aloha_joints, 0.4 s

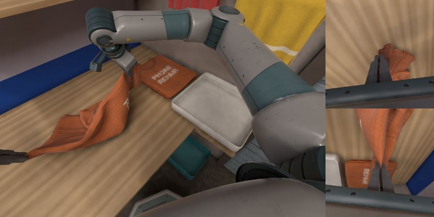R joints 91 19 -85 106 -113 104 -37, 643 -59 1011, 41 -18 -89, 81 53 26, 4. L joints 75 84 -82 137 78 -69 -21, 445 369 917, 26 -19 -95, 94 28 21, 4. Torso joints 686. Base. Head -20 52. Camera 125 -24 1404, 58 -21 -79, -34 -94 0
[1.314, 1.471, -1.431, 2.386, 1.365, -1.196, -0.372, 0.03, 1.592, 0.328, -1.481, 1.853, -1.973, 1.811, -0.646, 0.03, 0.686, 0.000, 0.000, 0.000, -0.349, 0.908]

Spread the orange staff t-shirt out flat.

[1.382, 1.367, -1.491, 2.340, 1.371, -1.196, -0.401, 0.01, 1.588, 0.416, -1.473, 1.921, -1.950, 1.845, -0.581, 0.01, 0.687, 0.003, -0.006, 0.066, -0.350, 0.908]
